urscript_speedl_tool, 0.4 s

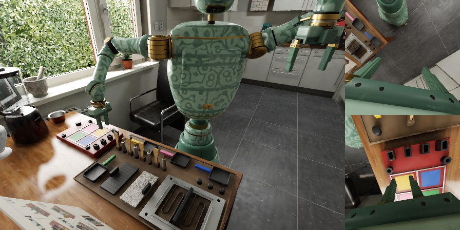R -379 508 789, -1 100 0, -45 0 -89, 34. L 444 141 573, 0 100 0, 99 0 11, 110. Base. Camera 595, 0 49 87, 100 0 0

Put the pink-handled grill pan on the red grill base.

speedl(in_tool([0.273, -0.008, 0.000, -0.01, -0.01, 0.03]), a=5) # right
rq_move(176) # right
speedl(in_tool([0.000, 0.000, 0.000, 0.00, 0.00, 0.00]), a=5) # left
rq_move(0) # left
set_base([0.000, 0.000, 0.000])
